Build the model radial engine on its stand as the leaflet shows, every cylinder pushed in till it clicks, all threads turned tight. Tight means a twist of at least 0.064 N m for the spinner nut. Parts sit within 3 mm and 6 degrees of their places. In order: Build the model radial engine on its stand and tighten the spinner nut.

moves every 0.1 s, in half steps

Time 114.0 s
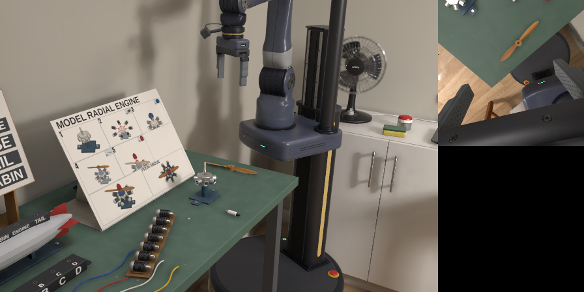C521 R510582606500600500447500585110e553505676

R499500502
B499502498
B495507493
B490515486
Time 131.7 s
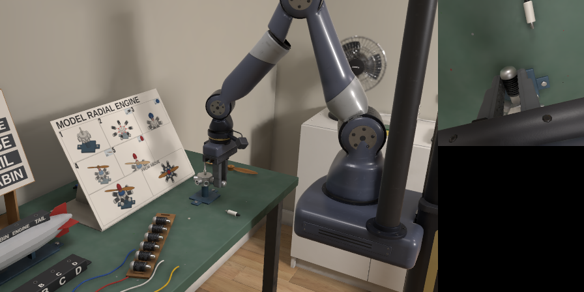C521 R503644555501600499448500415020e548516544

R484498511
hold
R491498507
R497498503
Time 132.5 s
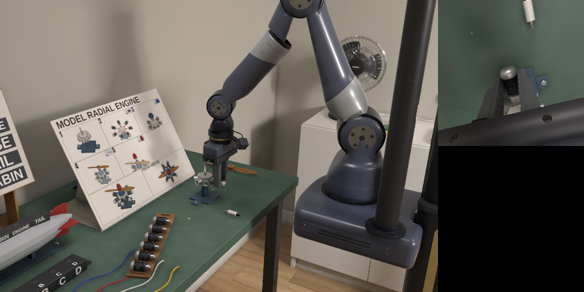C521 R503645555500600500448500415020e549516544

hold
R505498498500500500510
R505498498500500500508
hold
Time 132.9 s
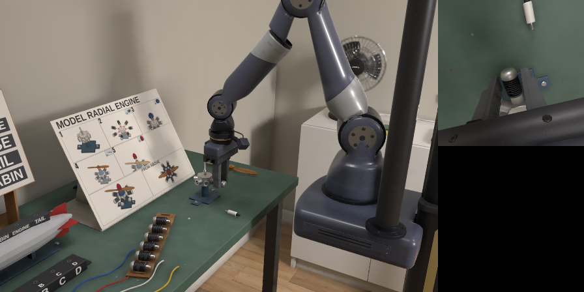C521 R503644554500600500448500415029e549515544

hold
R502492501
R502478501
R494464493500514500503
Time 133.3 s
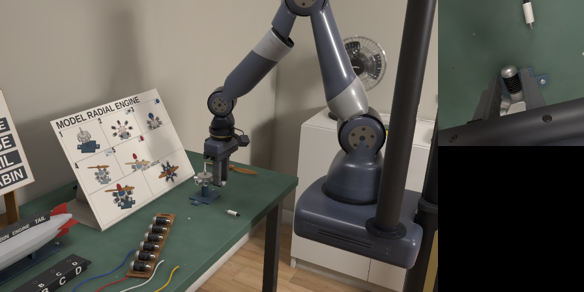C521 R503641554500600500447500415028e551514543

R480456481500536500500
R464462467500560500500
R451476457498582499500
R446488453497594501500
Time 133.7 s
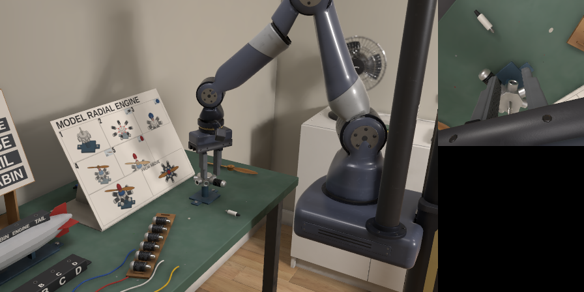C521 R494635546500600500412500452031e552514540

R450494455500596500500
R453498458500596500500
R454500461499596502500
R456498461499596502500
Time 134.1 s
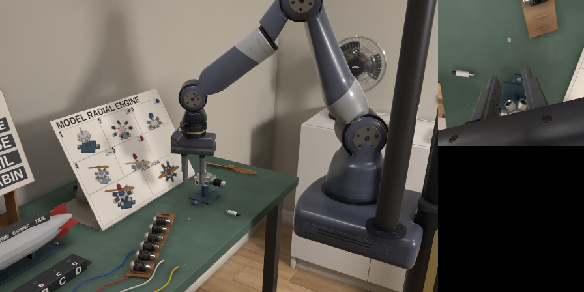C521 R485634538500600500401500514031e546517536

R456498461498596499500
R456502461498596499500
R456506460499596502500
R455510459499596502500
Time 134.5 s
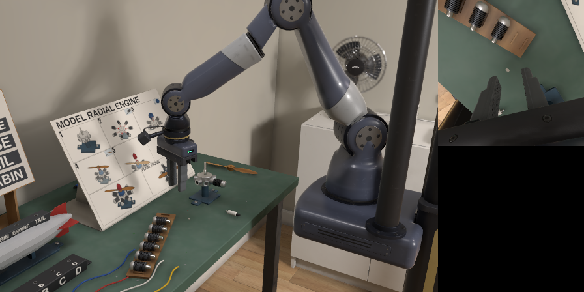C521 R475635529500600500435500576031e539521532

R451516457500596500500
R456528461498592499500
R466542468499582502500
R480544481499560502500
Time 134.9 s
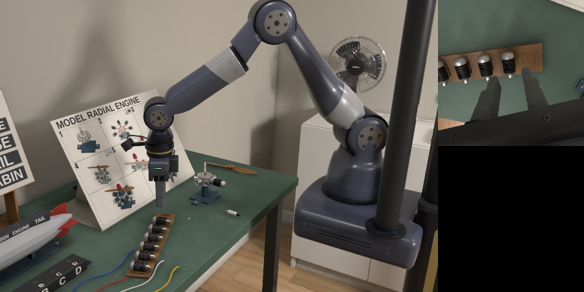C521 R464643520500600500502500600031e530529527

R492536492500534500500
R500522500499514502500
R502510501
hold
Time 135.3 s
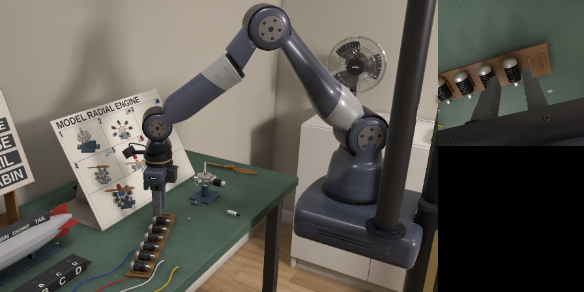C521 R464647520499600500513500599031e527532527

hold
hold
R501516503
R503536503
R503538503
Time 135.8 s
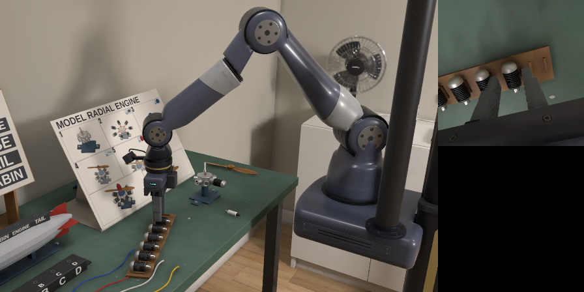C521 R464651520499600500512500599031e525534526

R502528501500500500469
R502514501
hold
hold
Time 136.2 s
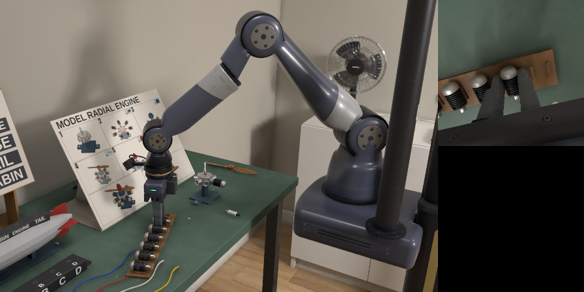C521 R464655520499600500512500599020e523536526

R502496501
R502484501
R503466503
R506438511
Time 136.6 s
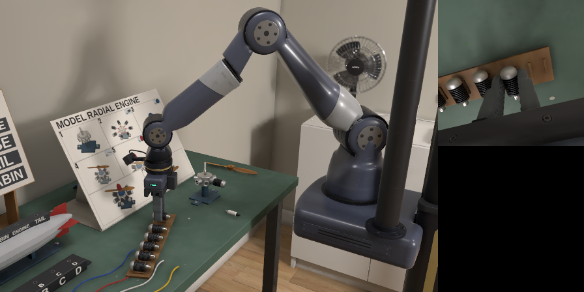C521 R464650520499600500512500599020e525534527

R508416527
R516418564
R525438598499498497500
R529466619
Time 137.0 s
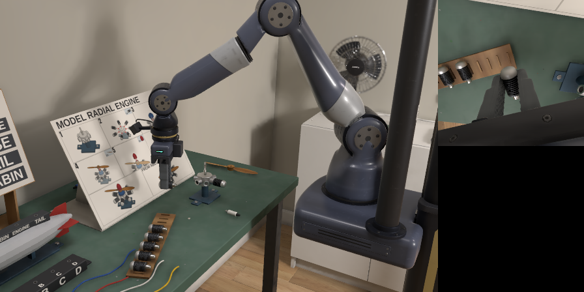C521 R467636533500600499512501599020e534525534

R529490626
R530508624502498501500
R528522608
R521538572
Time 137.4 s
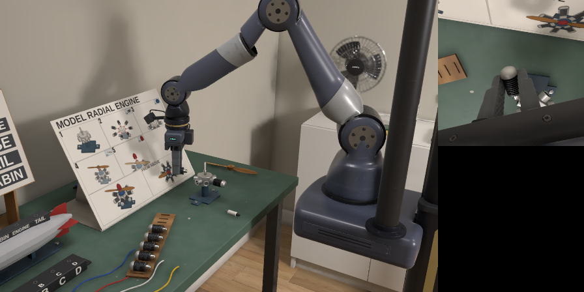C521 R473637559500600499511501599020e536524546

R515548535
R515536511
R516516503
R510502498
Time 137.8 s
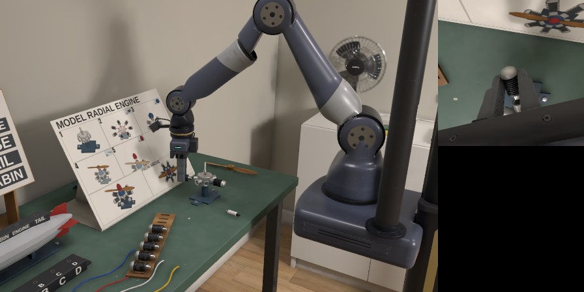C521 R476644563500600500511500599020e534526548

hold
R503498499
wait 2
R504498502
R508498501
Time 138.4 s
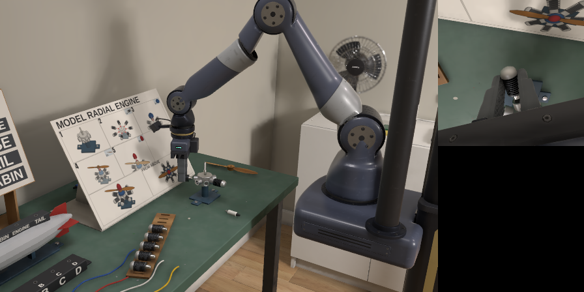C521 R476644563500600500511500599020e535526548

R511498500
R512498498
R513498499
R518500499
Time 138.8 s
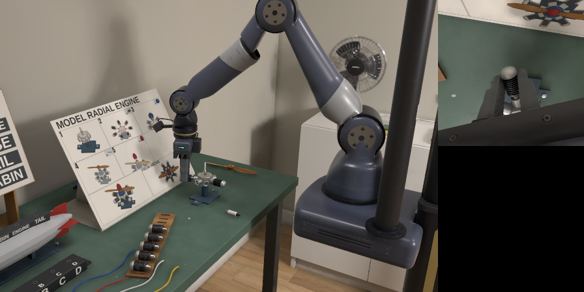C521 R478644563499600500511500599020e536525548

R520498500
R516498498
R520498500
R522498499
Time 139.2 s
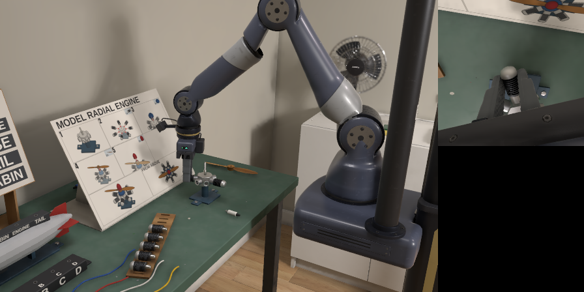C521 R480644563497600500511500599020e537523548

R522498499
hold
R513498499
R506498501
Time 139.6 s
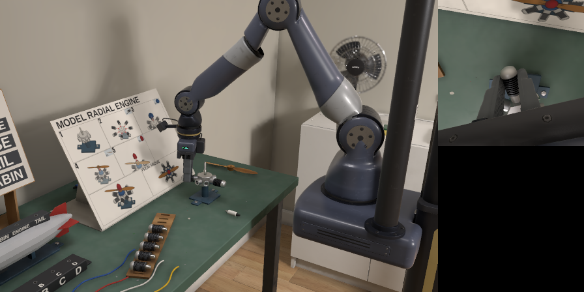C521 R480644563497600500511500599020e538523548

R502498501
R497498501
R497498503
hold
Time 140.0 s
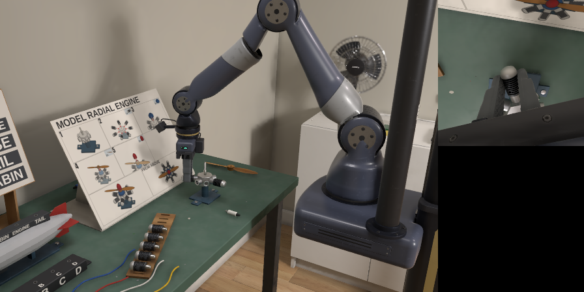C521 R480644563500600500511500599020e536524548

R497498503500500500500
hold
R497498501500500500510
R497498503499500502508
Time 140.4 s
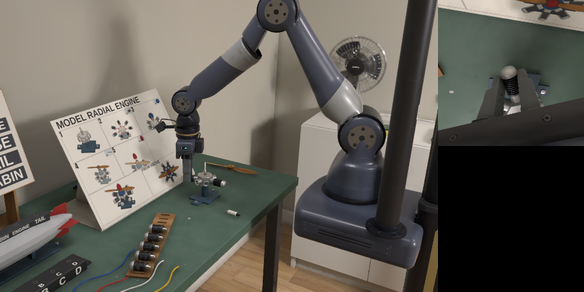C521 R480644563500600500511500599020e536525548

hold
hold
R503496499
R503484499
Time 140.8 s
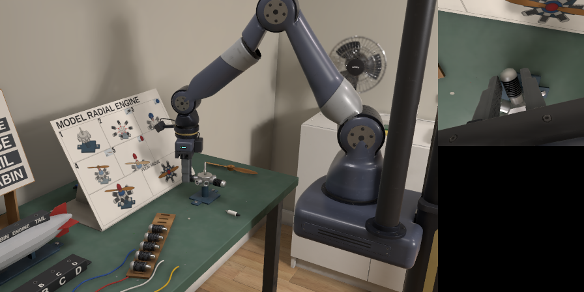C521 R479644563500600499511501599028e536524548

R500470496500500500503
R494460473
R484456445
R474466413
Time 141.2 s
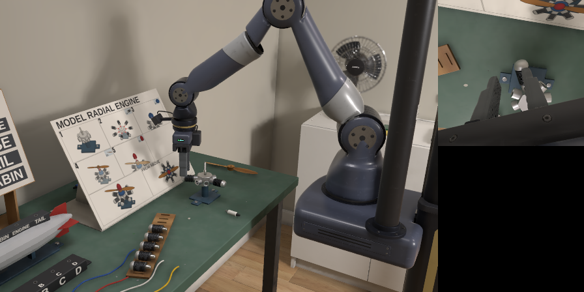C521 R477636557500600500511501599031e539521544

R467482390500502500500
R463494378
R464500376
R465510378
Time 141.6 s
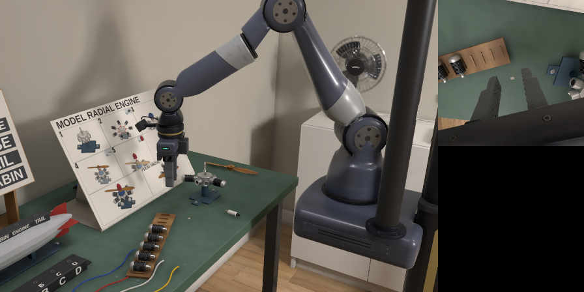C521 R469634532500600500512500599031e536523533

R465520383500502500500
R473538410
R482552440
R493548471
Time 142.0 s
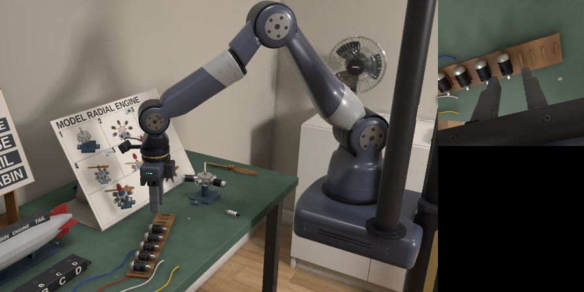C521 R463642511500600501512499599031e528531523

R499534491
R502514501
hold
R502498501
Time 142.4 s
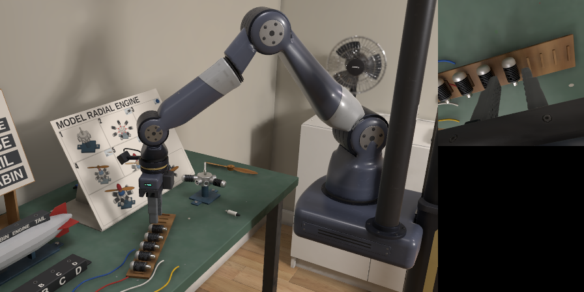C521 R463647510500600500512500599031e526533522

hold
R502502501
R502520501
R502536501
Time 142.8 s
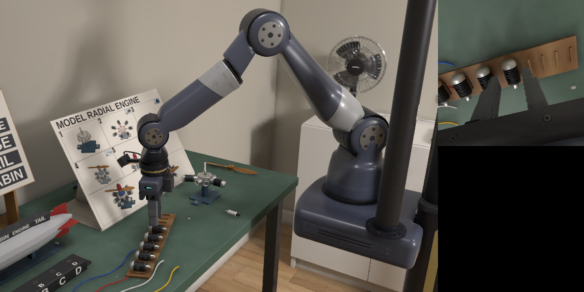C521 R462649510500600500512500599031e525534521

R502538501
R502528501500500500469
R502514501
R502504501
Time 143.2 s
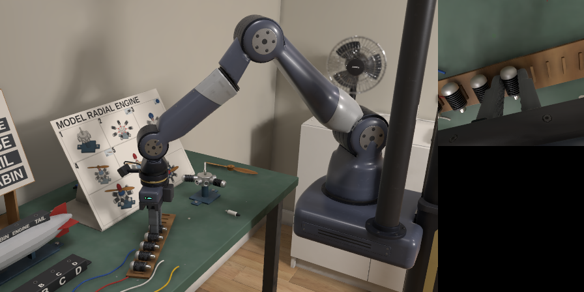C521 R462655510500600500512500599021e522538521

hold
R502498501
R502486501
R503468503499502502500
R506440511499508502500
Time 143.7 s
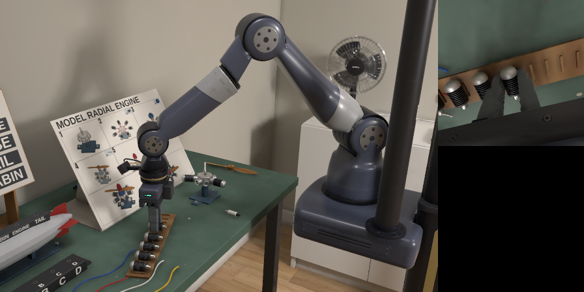C521 R462653510500600500513500599020e524536521

R509418525500516500500
R519420558501526498500
R528436592500536500500
R534462613498542499500
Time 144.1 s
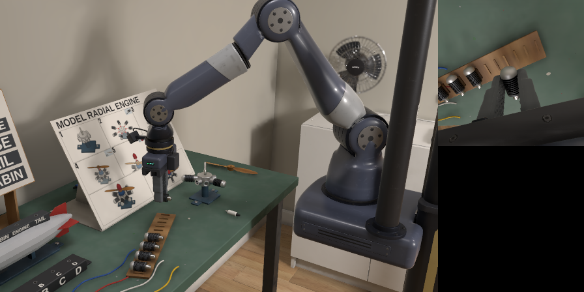C521 R466637522499600500532500595020e533526529

R537482621500544500500
R538494623501546498500
R538498625501548498500
R538500625502546501500
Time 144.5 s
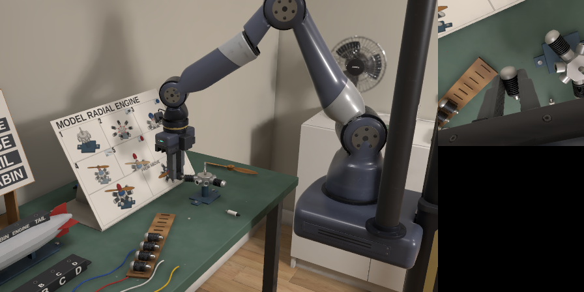C521 R474634549500600499562501578020e539522541

R538504625502544501500
R535512615501536498500
R531524600501530498500
R521538563502520501500
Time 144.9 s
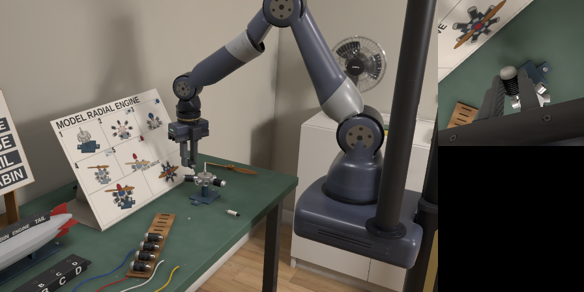C521 R481637573500600499582500558020e540522552

R513546525502510501500
R511532500
R510514491
R506502492
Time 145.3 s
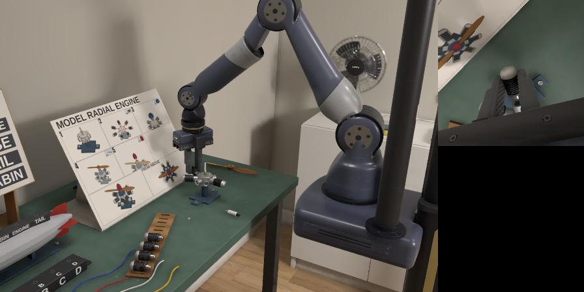C521 R484644576500600500584500554020e538525555

hold
hold
hold
R503498497
R505498493
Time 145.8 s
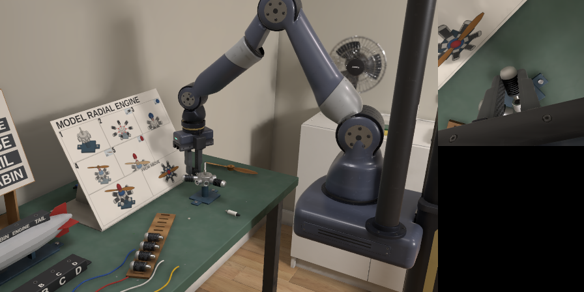C521 R484644575500600500584500554020e538524554

R508498492
R508500491
R509500489
R510498487
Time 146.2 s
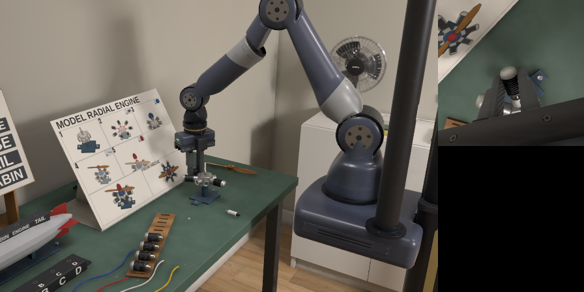C521 R485645573500600500584500554020e539524553

R510498487
R510498487
R511500485
R513500484
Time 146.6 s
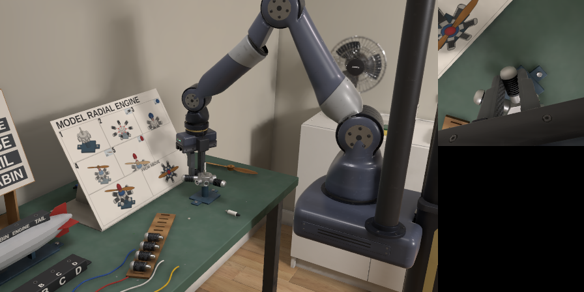C521 R486644572499600501584500554020e540523552

hold
hold
R508500491
R505500498
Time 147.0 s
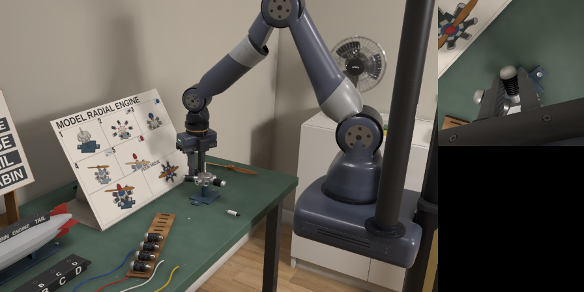C521 R486644572499600501584500554020e540522552

R502500501
R500498504
R498498504
hold
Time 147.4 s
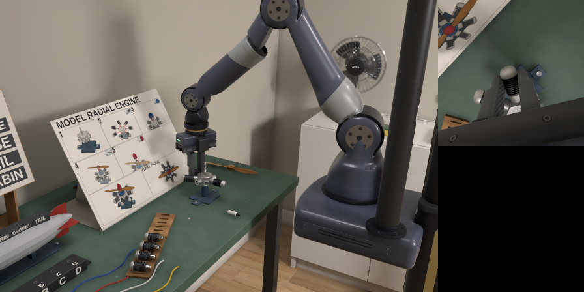C521 R486644572500600500584500554020e539523552

hold
R498500504500500500510
R498500504500500500508
hold
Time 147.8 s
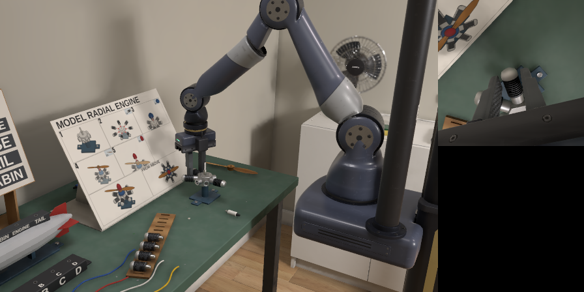C521 R485645572500600500584500554028e539523553

hold
R502490501
R502476501
R501454494499496502503
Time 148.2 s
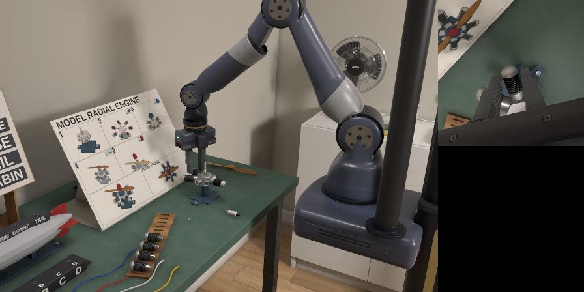C521 R485641572500600500584500554028e540523552

R496430479499490502500
R485428448500482500500
R473444412500474500500
R463466388500466500500
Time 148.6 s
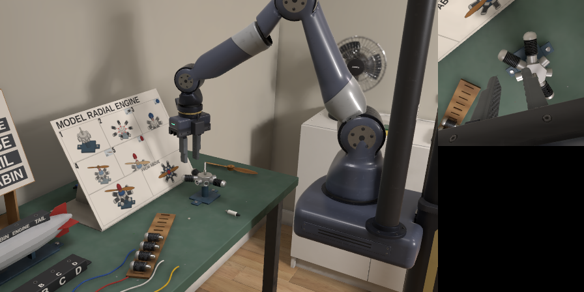C521 R481628558500600500574500567031e546517545

R461482379500462500500
R461494374500460500500
R461500372500458500500
R461502374498456499500
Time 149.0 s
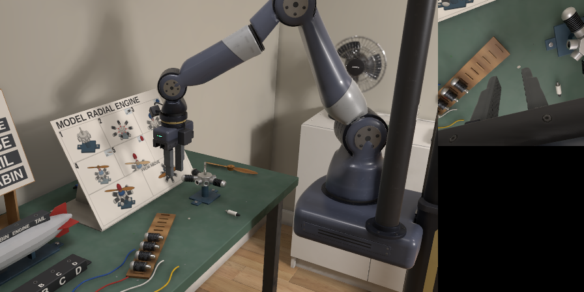C521 R472627531500600501550499587031e542519534

R459504373497458501500
R462518381497462501500
R465540389499462502500
R472562414500468500500
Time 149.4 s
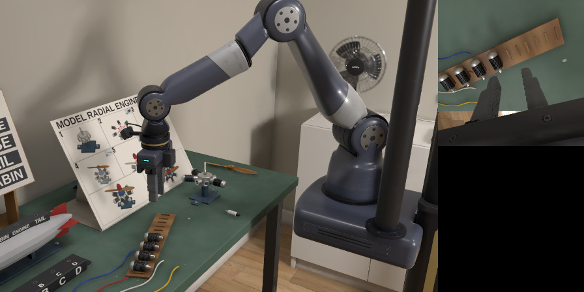C521 R463633505500600501523499597031e534526522

R482578446498476499500
R491572475497484501500
R499550493499492502500
R502526501
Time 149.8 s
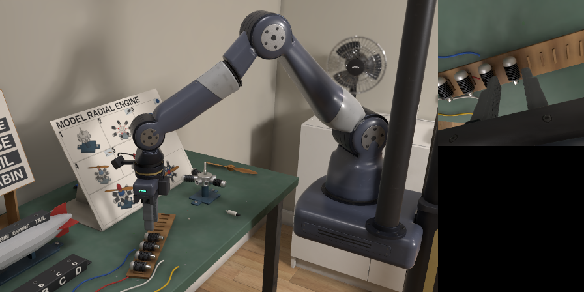C521 R461646500500600500513500599031e526535517

hold
hold
hold
R504520502
R504538502
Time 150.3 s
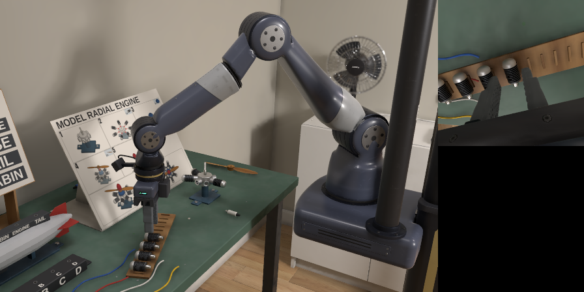C521 R461649500500600500513500599031e525536516

R502538501
R502528501499500502469
R502516501
hold
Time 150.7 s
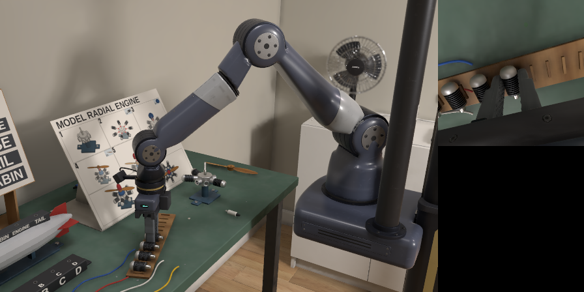C521 R461655500500600500513500599021e522539516

hold
R502496501
R502484501
R501466503500502500500
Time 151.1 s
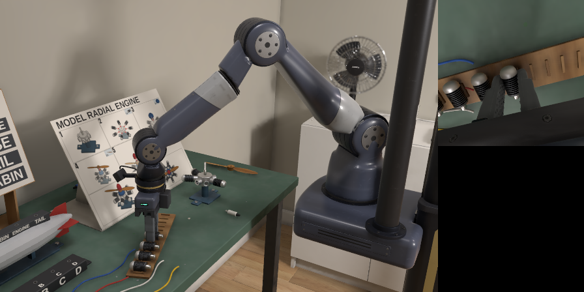C521 R461654500499600500513500599020e523539516

R502436505500510500500
R506410511500524500500
R518392529500538500500
R527394553499548497500
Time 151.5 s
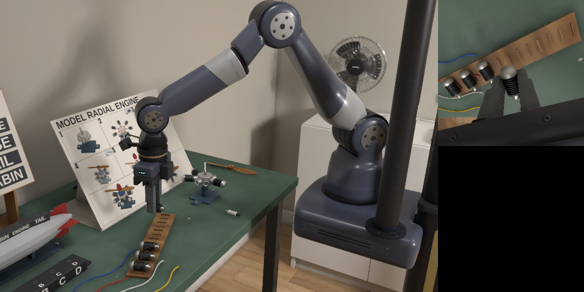C521 R463634505499600500534500594020e531529519

R539412582499558497500
R551444605501562498500
R557472616500566500500
R557490620500568500500
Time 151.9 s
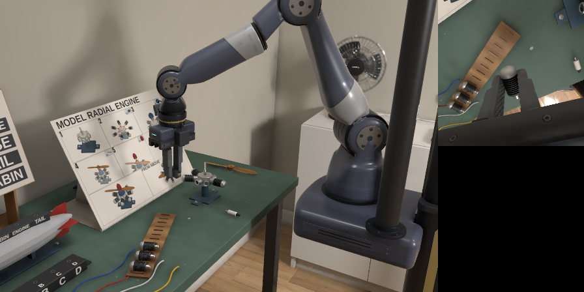C521 R474623527500600499574501567020e544518530

R559498621501570498500
R560500624503572499500
R558500623503570499500
R558502623501566498500
